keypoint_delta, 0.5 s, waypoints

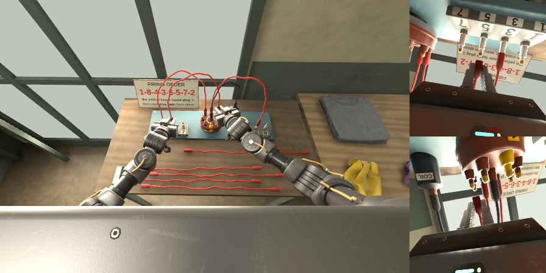R 70 666 537, -33 42 84, -93 1 -37, 16. L -163 695 489, 13 50 85, -99 0 15, 16. Base. Head 0 60. Camera 817, 0 87 50, 100 0 0

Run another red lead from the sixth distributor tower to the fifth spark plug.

R497505507485500494515500506 L502504508515500499483500503 B500500500
